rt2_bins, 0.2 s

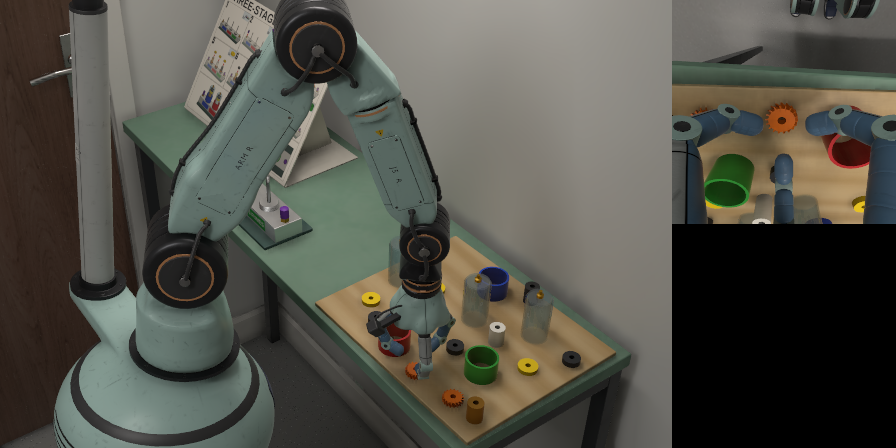R 276 -164 888, -1 1 -100, 45 89 1, 42, tips 0 -29 133, 26 14 132, -25 14 132. Base. Camera -465 -1045 1991, 45 67 -59, 83 -56 -1

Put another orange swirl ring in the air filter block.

0 128 128 126 128 128 128 179 128 128 128 128 128 128 128 128 128 128 128 128
